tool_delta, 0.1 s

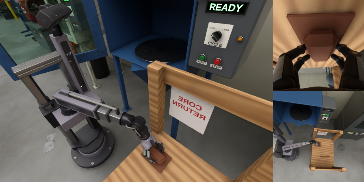R 37 863 378, 37 86 -37, 71 0 70, 63, tips 18 -34 146, 18 45 146, -18 45 146, -18 -34 146. Camera 1448, -6 65 76, 100 10 0

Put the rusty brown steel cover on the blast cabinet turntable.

R495500494500500500485t500532488i500450485m500450485r500546479
